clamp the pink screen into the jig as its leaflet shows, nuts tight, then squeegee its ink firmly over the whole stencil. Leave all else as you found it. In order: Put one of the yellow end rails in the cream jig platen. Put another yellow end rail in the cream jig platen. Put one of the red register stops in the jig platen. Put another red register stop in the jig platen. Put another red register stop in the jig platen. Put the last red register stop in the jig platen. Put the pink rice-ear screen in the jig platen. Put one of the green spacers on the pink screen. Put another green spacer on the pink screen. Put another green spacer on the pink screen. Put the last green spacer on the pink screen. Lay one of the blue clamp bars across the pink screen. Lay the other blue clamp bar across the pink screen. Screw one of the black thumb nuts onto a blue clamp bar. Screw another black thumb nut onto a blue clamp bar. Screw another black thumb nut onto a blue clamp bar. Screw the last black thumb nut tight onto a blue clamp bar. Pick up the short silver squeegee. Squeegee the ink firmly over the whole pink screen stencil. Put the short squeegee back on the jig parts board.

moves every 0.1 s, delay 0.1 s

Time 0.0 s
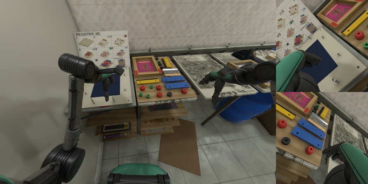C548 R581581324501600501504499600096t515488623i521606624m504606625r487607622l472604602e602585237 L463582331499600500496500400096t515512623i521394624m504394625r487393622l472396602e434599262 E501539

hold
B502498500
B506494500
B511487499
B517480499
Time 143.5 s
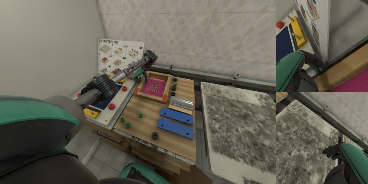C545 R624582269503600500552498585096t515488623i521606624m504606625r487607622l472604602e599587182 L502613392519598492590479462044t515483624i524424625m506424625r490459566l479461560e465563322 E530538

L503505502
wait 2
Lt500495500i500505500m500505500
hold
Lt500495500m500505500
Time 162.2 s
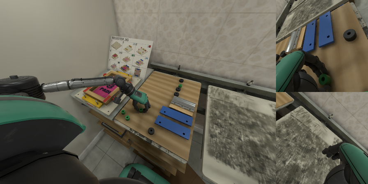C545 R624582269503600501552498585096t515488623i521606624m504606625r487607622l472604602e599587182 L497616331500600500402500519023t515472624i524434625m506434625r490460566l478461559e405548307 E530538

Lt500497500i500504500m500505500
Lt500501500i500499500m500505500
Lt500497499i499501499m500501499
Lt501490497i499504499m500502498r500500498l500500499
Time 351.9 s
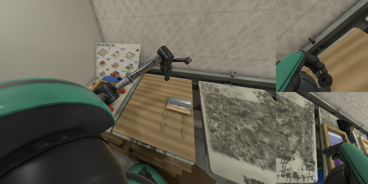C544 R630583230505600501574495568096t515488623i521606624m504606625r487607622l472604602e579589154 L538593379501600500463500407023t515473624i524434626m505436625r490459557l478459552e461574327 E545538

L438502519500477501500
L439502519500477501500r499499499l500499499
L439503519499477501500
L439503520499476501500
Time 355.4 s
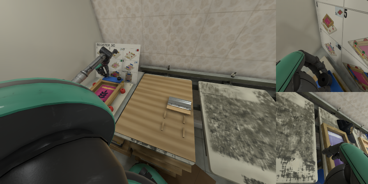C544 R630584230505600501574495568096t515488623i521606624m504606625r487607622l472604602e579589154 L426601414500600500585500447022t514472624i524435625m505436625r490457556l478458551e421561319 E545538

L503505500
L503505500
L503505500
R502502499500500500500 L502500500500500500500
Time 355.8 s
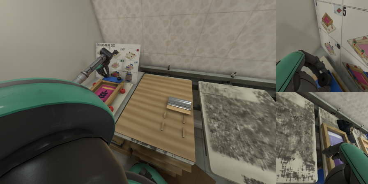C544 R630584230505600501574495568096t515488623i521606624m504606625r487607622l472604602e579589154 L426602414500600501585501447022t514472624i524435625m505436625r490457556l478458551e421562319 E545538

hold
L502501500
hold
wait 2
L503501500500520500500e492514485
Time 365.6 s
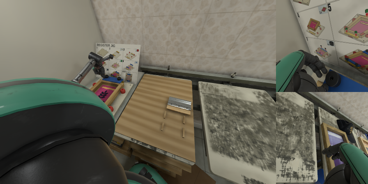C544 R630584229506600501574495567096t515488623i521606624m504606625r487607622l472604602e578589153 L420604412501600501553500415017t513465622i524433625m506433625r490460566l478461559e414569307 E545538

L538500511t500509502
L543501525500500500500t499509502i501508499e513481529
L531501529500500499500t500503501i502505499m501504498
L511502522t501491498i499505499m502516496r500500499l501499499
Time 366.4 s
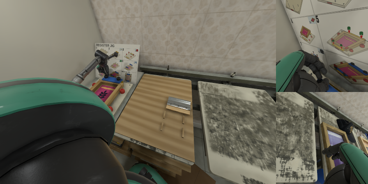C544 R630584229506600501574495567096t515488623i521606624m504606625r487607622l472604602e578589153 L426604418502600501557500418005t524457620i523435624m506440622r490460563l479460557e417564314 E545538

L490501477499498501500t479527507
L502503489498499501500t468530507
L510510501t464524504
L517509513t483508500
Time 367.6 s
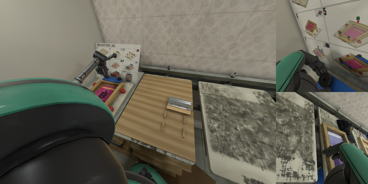C544 R630584230506600501574495567096t515488623i521606624m504606625r487607622l472604602e578589154 L426604414501600501558500418030t514475624i524434625m506428626r490460566l479461559e416566312 E545538

Lt504472491i498510496m500516494r500500497l500500497
Lt505462484i498517494m500522491l501500497
L505502501500501500500r500500497
L505502501500507500500t506464485m500523491r500500497l501499498
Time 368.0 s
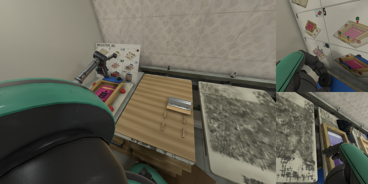C544 R630584230506600501574495567096t515488623i521606624m504606625r487607622l472604602e578589154 L426604414500600501558501418027t513473624i524434625m506428626r490460563l479461557e416566312 E545538

L505502501500515500500l501499498
L505501501500520500500r500500497l500500498
L506501501500521499500l500500498
L506501502500521499500t501465485i497517494r500499497l500500498e494501493
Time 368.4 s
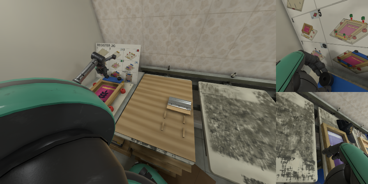C544 R630584230506600501574495567096t515488623i521606624m504606625r487607622l472604602e578589154 L425604414500600501545501411027t517473624i524434625m505429626r490460560l479460554e415567310 E545538

L507501502500521499500
L508501502500518500500t497464485m501520491r500499498l500499498
L509501502500513499500
R504503500 L503501500500500500500t493464485m502518492r500499499
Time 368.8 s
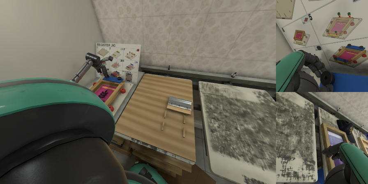C544 R630583230506600501574495567096t515488623i521606624m504606625r487607622l472604602e579589154 L425603414500600501522501402025t522473624i524433625m504432626r490459557l479460552e413567307 E545538

hold
Lt492465485r499498499l500499500
R502503501500500500500
hold
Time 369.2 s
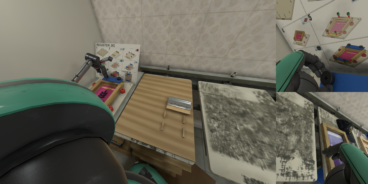C544 R630584229506600501574495567096t515488623i521606624m504606625r487607622l472604602e578589153 L424603414499600501523501403025t521473624i524433625m504431626r490458556l478459551e412568307 E545538

R502502501 Lt492465484
L505501501500505500500
L505501501500511500500
L505501501500516500500t491465484
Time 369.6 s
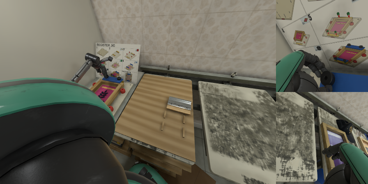C544 R630584229506600501574495567096t515488623i521606624m504606625r487607622l472604602e578590153 L424603414499600501522501402025t519473624i524433625m504432626r489457556l478458551e412568307 E545538

L506501500499517499500t500471488i497518494m501518491
L508500497499517500500t511489496i497514495
L507499495499516500500t510494499i498516495m499515494
L507500495499516500500
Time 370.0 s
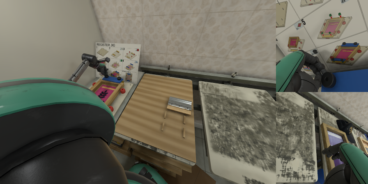C544 R630583229506600501574495567096t515488623i521606624m504606625r487607622l472604602e578589153 L424604415499600501502501400000t508445613i523437624m507439623r489457556l478458551e412567305 E545538

L508500495499516500500t509493498i499519494m498516493
L508501495499517500500t509492497i498520493m498517492
L508501494499517500500t509491497i498521493m499518492
L508501493499513500500t508490496
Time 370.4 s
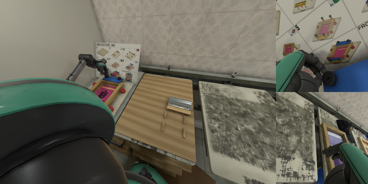C544 R630583229506600501574495567096t515488623i521606624m504606625r487607622l472604602e578589153 L424603415499600502481502402000t510444614i523436625m505439625r489457556l478458551e412567306 E545538

Li498522492m499518491
L509502492i497522492
hold
Lt508490495
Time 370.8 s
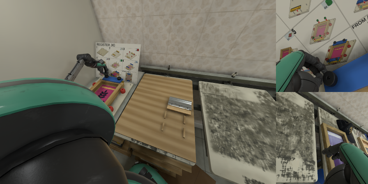C544 R630583229506600501574495567096t515488623i521606624m504606625r487607622l472604602e578589152 L423603415499600502472502404000t511443615i524437626m504439626r489457556l478458551e413566306 E545538

L503498496500500500500t508490495i496523492m503520490
hold
Li497522491m500521489
Lt504490495i498522491m494523488
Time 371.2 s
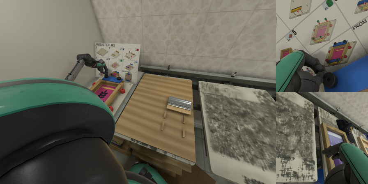C544 R630584229506600501574495567096t515488623i521606624m504606625r487607622l472604602e578589152 L423603416499600503473503404000t514441614i522439626m511439627r489457556l478458551e412566307 E545538

hold
L502499497500500500500
Lt505489494i496523491
Lm496524487
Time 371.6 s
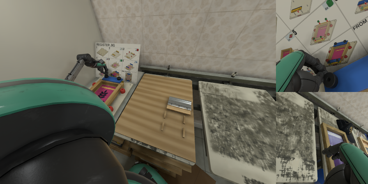C544 R630583229506600501574495567096t515488623i521606624m504606625r487607622l472604602e578589152 L423603416499600504473503404000t515440615i524440626m509439627r489457556l478458551e412566307 E545538

Li497522491
Lt506488492
hold
L502500498500500500500t508488491i504521492
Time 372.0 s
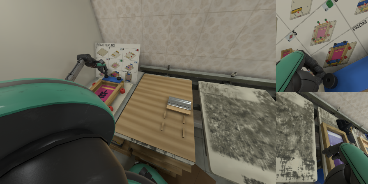C544 R630584229506600501574495567096t515488623i521606624m504606625r487607622l472604602e577589153 L423603416499600504473504404000t510442616i517441626m505440628r489457556l478458551e412566307 E545538

Lt508489491
hold
Lt503492494i493517493
Lt500497498m500505498
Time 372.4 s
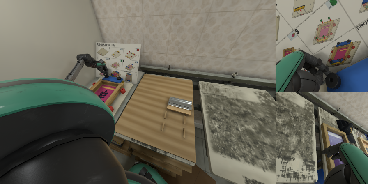C544 R630583229506600501574495567096t515488623i521606624m504606625r487607622l472604602e578589152 L423603417500600505474505404000t518436611i530445625m505455619r489457556l478458551e413566307 E545538

hold
L506499492
hold
L506499491498501500500t499498499
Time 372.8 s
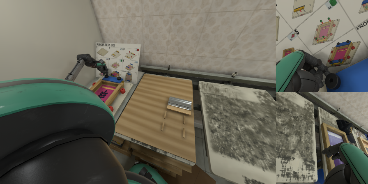C544 R630583229506600501574495567096t515488623i521606624m504606625r487607622l472604602e578589152 L423603417499600505474505404000t518435610i528445626m505459618r489457556l478458551e413566307 E545538

L508501488496498500500t498510505i495506497m500493503r500501502l500501501
L509502485496493500500t496531511i498493500m500478507r500501504l501503503
L508500486497489500500t497538512i498486500m500473507r501503507l501502505
L506496491498486500500t496543511i500485500m500471506r500502507
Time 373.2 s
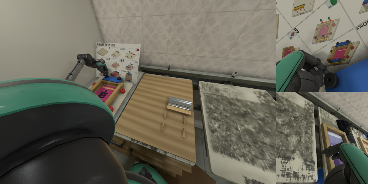C544 R630583229506600501574495567096t515488623i521606624m504606625r487607622l472604602e578589152 L423603415500600503479503402000t517441612i527438627m505453620r490458558l478459552e412567306 E545538

L503497495498484501500t497546510i500487499m501483502r500501505l500500503
L501498499498483501500t498539505i498493499r500499503
L501495502499483500500t500516501i498499499r500500502l500500502
L502492501499483500500t501497500r500500501
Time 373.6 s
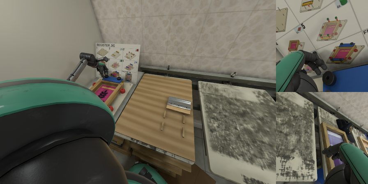C544 R630584229506600501574495567096t515488623i521606624m504606625r487607622l472604602e578590153 L423601414499600501500501400050t514488624i526422626m506425626r490460565l478460557e412567306 E545538

L503494499499483500500t500491500i500502500l501500502
L505496498499483500500t500492500i500501500
L505499498499482501500
L505501499500482501500e501495505
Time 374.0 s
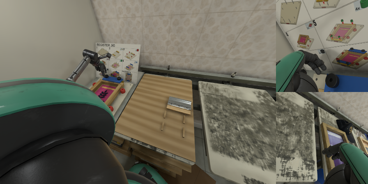C544 R630584229506600501574495567096t515488623i521606624m504606625r487607622l472604602e578589153 L424598414500600500524500403046t514485624i525424625m506424626r490460566l479460559e412566308 E545538

L505501499500483500500t501498501i499501500
L505501498499483500500
L505500498499483500500
L505500498499483501500
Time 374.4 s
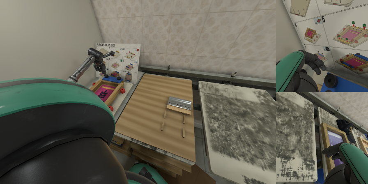C544 R630583229506600501574495567096t515488623i521606624m504606625r487607622l472604602e578589153 L425598413500600500548500412043t515482624i524424625m506424626r490460566l479460559e413563310 E545538

L506501499499483500500
L505501499499483500500
L505501499500483500500
L506500498500483500500
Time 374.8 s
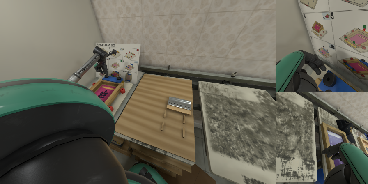C544 R630583229506600501574495567096t515488623i521606624m504606625r487607622l472604602e578589153 L426598413500600499568499426042t515482625i524425625m506424626r490460566l479460559e416561314 E545538

L506500499500483500500
L505500499499485500500
L504501500499491500500
L503501500
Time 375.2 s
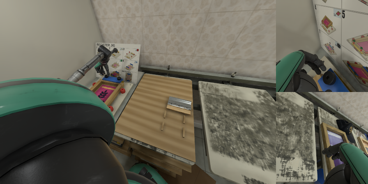C544 R630583229506600501574495567096t515488623i521606624m504606625r487607622l472604602e578589153 L427598412501600499583499444042t515482625i524425625m506424626r490460566l479460559e419558318 E545538

hold
hold
L502502505501500501500
L500504508501499501500e501496502
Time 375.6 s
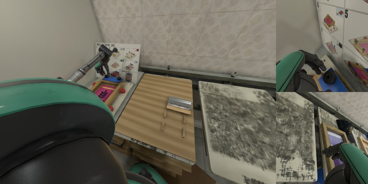C544 R630583229506600501574495567096t515488623i521606624m504606625r487607622l472604602e578589153 L427598412501600499584499446042t515482625i524425625m506424626r490460566l479460559e419558319 E545538

L500507507501499501500
L502509504
L503512501
L503511500
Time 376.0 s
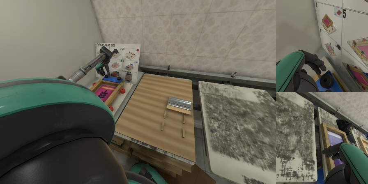C544 R630584229506600501574495567096t515488623i521606624m504606625r487607622l472604602e578589153 L426601414500600500585500447042t515482625i524425625m506424626r490460566l479460559e420557320 E545538

hold
hold
hold
Lt500497500i500503500m501504500
Lt500495500i500505500m501506500
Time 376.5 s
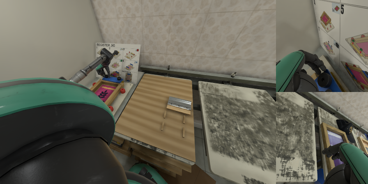C544 R630584229506600501574495567096t515488623i521606624m504606625r487607622l472604602e578590153 L426603414500600500585500447042t515482625i524425625m506425626r490460566l479460559e420558320 E545538

Li500505500m500506500
Lt500495500i500505500m500501499
Lt500495500i500505500
Lt500495500i500505500
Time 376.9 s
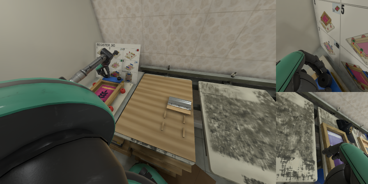C544 R630584229506600501574495567096t515488623i521606624m504606625r487607622l472604602e578590153 L426603414500600500585500447033t515477625i524431625m506427626r490460566l479460559e420558320 E545538

Lt500494500i500501500
Lt500494500
Lt500493498i499505499m500503499
L502502501t502479493i498513497m499510497r500500498l500500498
Lt504467486i498519494m499516495r500500497
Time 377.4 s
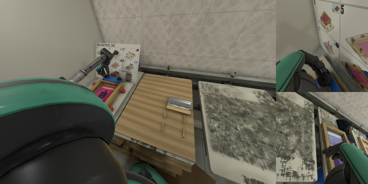C544 R630584229506600501574495567096t515488623i521606624m504606625r487607622l472604602e578590153 L426603414500600500585500447028t515473625i524432626m507428625r490460566l479460559e420558320 E545538

Lt504464484i498521493m499514495r500500497l501500497
Lt504463483i497521492m500513495r500500497
Lm500513495r500500497l501499498
L502501501500501500500t504464484r500500497l500500498
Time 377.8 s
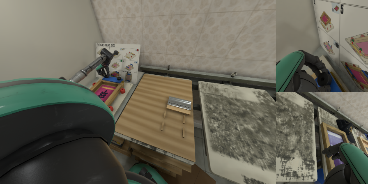C544 R630584229506600501574495567096t515488623i521606624m504606625r487607622l472604602e578590153 L426603414500600500585500447023t515471624i524434625m506433624r490460563l479460556e420558320 E545538

L501501501500507500500r500500497l500500498
L501501501499513500500
L501501500499517500500r500499497l500499498
L502501501500518500500
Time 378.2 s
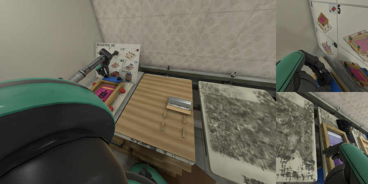C544 R630584229506600501574495567096t515488623i521606624m504606625r487607622l472604602e578589153 L426603414500600500580500440023t516471624i523433625m506433624r490460559l479460554e418558318 E545538

L502501501500518500500
L502501501500518500500t499463483i498522493m500511496r500499499l500499498
L502501501500518500500
L502501501500517500500
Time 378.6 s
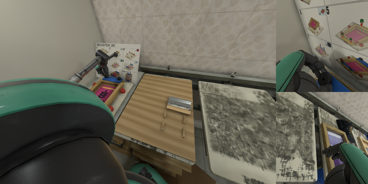C544 R630584229506600501574495567096t515488623i521606624m504606625r487607622l472604602e578590153 L426603414500600500564500423023t520471625i523433625m505435624r490459557l478459552e415561314 E545538

L502501501500514500500t497464483i498522492r499499499
L502501501500510500500
L503501502500507500500
L503501502500507500500t495464483r500499499
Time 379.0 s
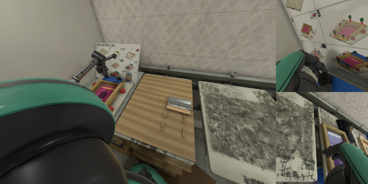C544 R630584229506600501574495567096t515488623i521606624m504606625r487607622l472604602e578590153 L426603414500600500548500413022t520471624i524433626m505435624r490458556l478458551e413563311 E545538

L503501502500507500500e497500497
L503501501500507500500
L503501501500507500500
L503501501500507500500t494464483
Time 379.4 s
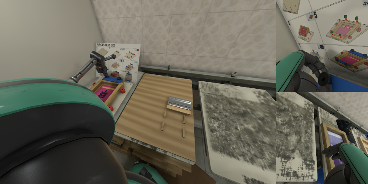C544 R630583229506600501574495567096t515488623i521606624m504606625r487607622l472604602e578589153 L426603414499600500541500409022t519471624i524433626m505435624r490457556l478458550e412563310 E545538

L503501501500507500500
L503501501499507500500
L503500501499507500500
L503500501500507500500t492464483
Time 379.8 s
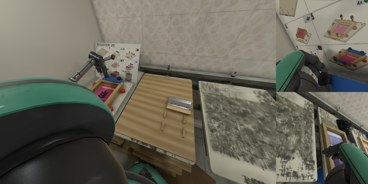C544 R630583229506600501574495567096t515488623i521606624m504606625r487607622l472604602e578589153 L426603414500600500534500406022t519471624i524433626m505435624r490457556l478458550e412564309 E545538

L503500501500507500500
L503500501500508500500
L503500501500508500500
R502502499500500500500 L501501499500497500500
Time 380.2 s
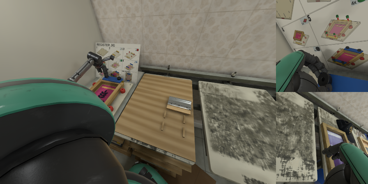C544 R630583229506600501574495567096t515488623i521606624m504606625r487607622l472604602e578589153 L426603414500600500526500404022t519471624i524434625m505434624r490457556l478458550e411564308 E545538

Lt492464483i497518493m502512495
hold
hold
hold
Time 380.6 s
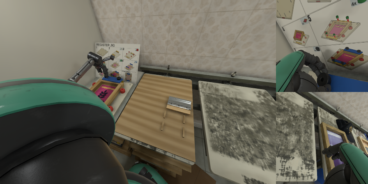C544 R629583228506600501574494567096t515488623i521606624m504606625r487607622l472604602e577590153 L426603414500600501530501404022t517471624i525435625m506433624r490457556l478458550e411564308 E545538

L500501499500489501500t496481494i498509497m500507498
L500499499500480501500t499500500i500501500m499500500
L501490499499483500500t500501500i500499500m499500500
L503479499499493500500t501501500i499499500m500499500
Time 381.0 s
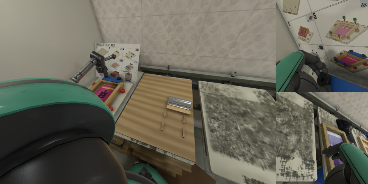C544 R629583228506600501574494567096t515488623i521606624m504606625r487607622l472604602e577590153 L426603414499600501545501411025t516473624i526434626m506431625r490457556l478458550e412564309 E545538

L511467496500503500500t501501499i499499499
L522465490500510500500t500505500i500497500m500496500r500501501l500501501
L537475482500520500500t499510500i500491500m500490500r500501502l501503503e495506490
L548488475499528500500t499512500i499489500m500488500r500500505l500501504e494513484
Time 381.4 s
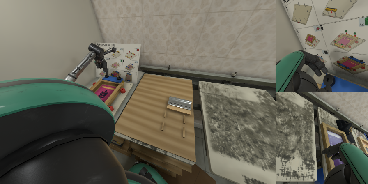C544 R630583228506600502574494567096t515488623i521606624m504606625r487607622l472604602e577590153 L431590411500600501540501408031t517476624i525431625m506429625r490458556l478459551e413562311 E545538

L554496471499533500500m500492500r500501504l500501503e495517482
L555498470499534500500t499504500m500498500r500501507l500500506e496517483
L556498470500535500500m500502500e497514485
L556498470499534499500r500501504l501500504e498511488
